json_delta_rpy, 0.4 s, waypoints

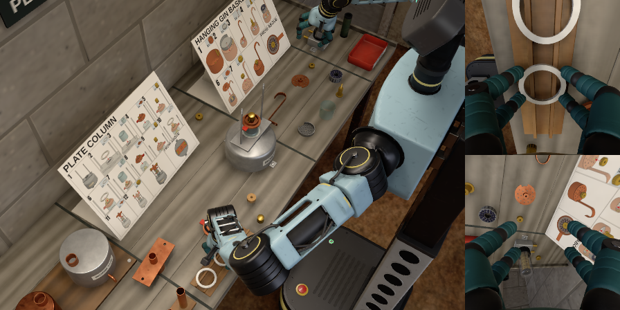R 469 -350 244, 32 -9 -94, 90 34 27, 58, tips 19 -37 131, 19 37 131, -19 37 131, -19 -37 131. L 328 366 20, 0 0 -100, 100 -1 0, 40, tips 19 28 131, 19 -29 131, -19 -29 131, -19 28 131. Base. Camera -19 843 1358, 32 -48 -82, -83 -56 0

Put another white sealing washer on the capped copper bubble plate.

{"right": {"position": {"x": -0.1, "y": 0.0, "z": 0.1}, "thumb": {"thumb_x": 0.0, "thumb_y": -0.2, "thumb_z": 0.0}, "index": {"index_x": 0.0, "index_y": 0.6, "index_z": -0.1}, "middle": {"middle_x": 0.0, "middle_y": 0.4, "middle_z": 0.0}, "ring": {"ring_x": 0.0, "ring_y": -0.6, "ring_z": 0.0}}, "left": {"position": {"x": 2.6, "y": -6.1, "z": 37.5}, "rotation": {"roll": 0.3, "pitch": -0.3, "yaw": 1.0}, "grip": 0.23, "thumb": {"thumb_x": -0.3, "thumb_y": -7.5, "thumb_z": -1.8}, "index": {"index_x": 0.0, "index_y": 12.0, "index_z": -3.2}, "middle": {"middle_x": 0.0, "middle_y": 12.8, "middle_z": -3.4}, "ring": {"ring_x": 0.0, "ring_y": -12.4, "ring_z": -3.3}}, "base": {"forward": 0.1, "left": 0.0, "turn_left": 0.0}}
